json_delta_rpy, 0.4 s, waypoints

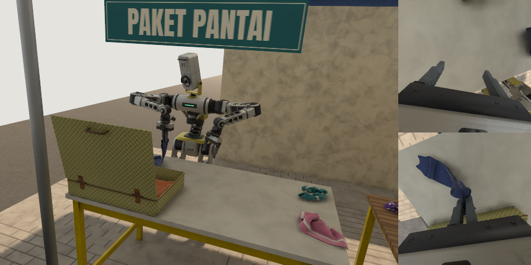R 398 -58 207, 0 0 -100, 5 100 0, 8. L 403 265 173, 12 -23 -97, -50 -86 14, 90. Base. Camera 2054 746 808, -91 -31 -28, -34 94 6

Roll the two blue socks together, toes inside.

{"right": {"position": {"x": 1.6, "y": -28.1, "z": 58.1}, "rotation": {"roll": 0.1, "pitch": -0.2, "yaw": -3.3}, "grip": 0.06}, "left": {"position": {"x": -0.1, "y": -0.1, "z": 0.0}}, "base": {"forward": 0.1, "left": 0.0, "turn_left": 0.0}}
